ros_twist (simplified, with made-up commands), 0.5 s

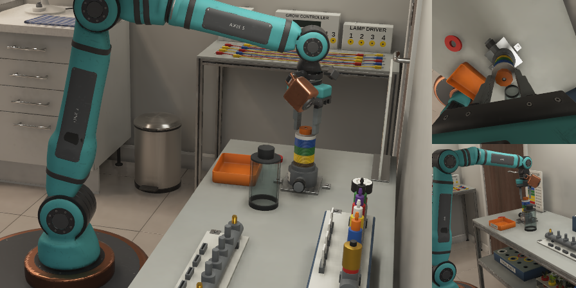R 687 203 166, 0 0 -100, 95 -30 0, 46. Camera 1161 -1556 767, -36 87 -34, 92 39 2

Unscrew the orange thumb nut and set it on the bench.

twist: {linear: {x: -0.001, y: 0.000, z: -0.001}, angular: {x: 0.00, y: 0.00, z: -0.01}}
gripper: {position: 0.007}
